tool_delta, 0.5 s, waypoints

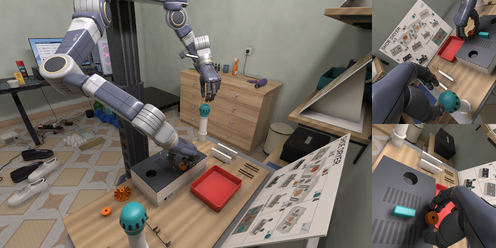R 2 427 472, -2 100 0, 88 2 47, 44, tips 15 17 124, 24 76 125, 6 76 125, -10 40 66, -22 39 60. L 100 278 765, 0 100 0, -37 0 93, 36, tips 15 -21 125, 24 -72 125, 6 -72 126, -10 -41 66, -22 -39 59. Base. Camera 529, 2 48 88, 100 -4 0

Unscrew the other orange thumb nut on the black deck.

R501501499499501591500t500500500r500500500l500500500 L500500500500500500499t500500500i500500500m500501500r500500500l500500500 B500500500
